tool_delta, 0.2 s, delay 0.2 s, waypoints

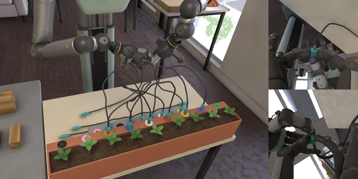R 104 532 848, 91 40 9, -41 88 22, 7, tips 0 -13 145, 23 85 142, 0 11 146, -23 83 143. L 119 545 847, -44 86 24, -47 0 -88, 11, tips 0 17 128, 23 -78 145, 0 -12 131, -23 -77 146. Base. Camera 711, 4 64 77, 100 -7 0

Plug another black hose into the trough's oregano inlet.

R500500500500500500493t500529483i500500500m500459471 L500500500500501500515t500508500i500487493m500491499r500488494 B500500500
